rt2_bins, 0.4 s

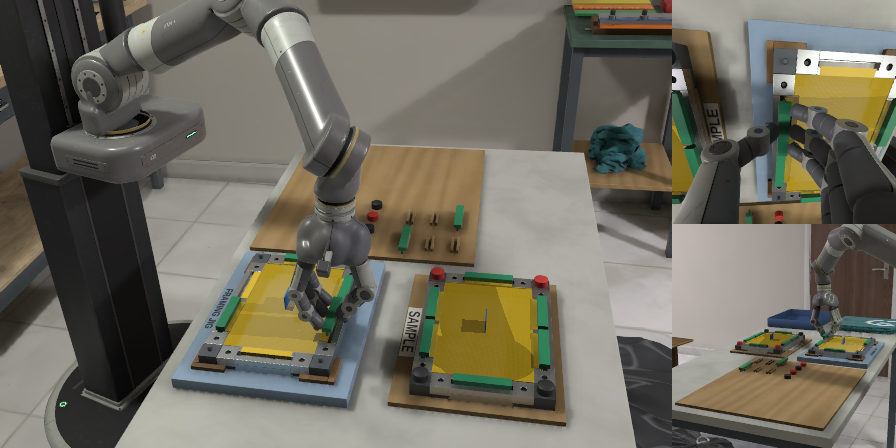R 677 -215 79, -8 -2 -100, -96 -28 8, 11, tips 0 -18 176, 30 16 178, 0 16 178, -30 16 178. Camera 1164 -1023 782, -43 75 -50, 88 48 -5

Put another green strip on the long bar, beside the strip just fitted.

0 128 128 125 128 128 128 255 128 128 128 128 128 128 128 128 128 128 128 128
